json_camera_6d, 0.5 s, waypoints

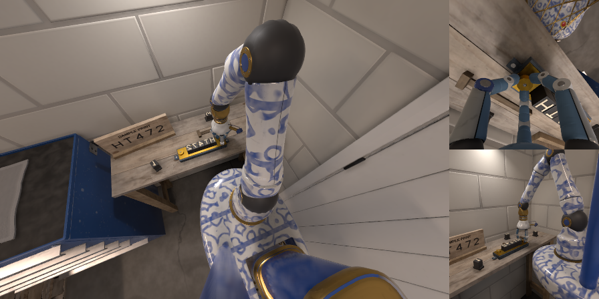R -17 -57 768, 0 49 87, -81 51 -28, 20, tips 0 -17 145, 16 9 146, -15 9 145. Base. Camera 687, 0 -48 -88
{"arm": {"position": [-0.017, -0.057, 0.768], "rotation": [0.583, 0.710, -0.394, -0.812, 0.510, -0.283], "gripper": 0.020, "thumb": [0.000, -0.017, 0.145], "index": [0.016, 0.009, 0.146], "middle": [-0.015, 0.009, 0.145]}, "base": [0.000, 0.000, 0.000]}

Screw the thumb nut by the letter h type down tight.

{"arm": {"position": [-0.017, -0.057, 0.767], "rotation": [0.455, 0.779, -0.432, -0.890, 0.398, -0.221], "gripper": 0.005, "thumb": [0.000, 0.006, 0.131], "index": [-0.015, -0.008, 0.122], "middle": [0.014, -0.007, 0.123]}, "base": [0.000, 0.000, 0.000]}
